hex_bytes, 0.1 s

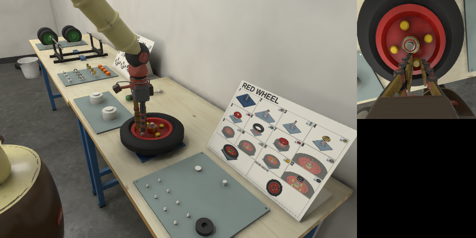R -129 522 814, 0 100 0, 34 0 -94, 19. Base. Camera 612, 1 52 86, 100 -3 0

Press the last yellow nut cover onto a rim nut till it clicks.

7F9802829800800800EB2800800800
